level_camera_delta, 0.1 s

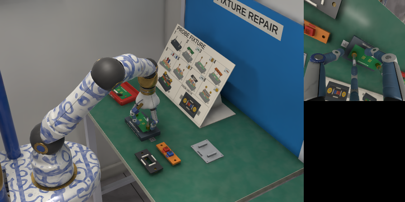R -16 1061 1295, -1 100 0, -50 -1 86, 58, tips 0 -37 147, 32 18 147, -32 19 147. Base. Camera 1131, 0 60 80, 100 0 0

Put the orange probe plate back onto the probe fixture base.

R502470497500500500499t500500500i500500500m500500500 B500500500
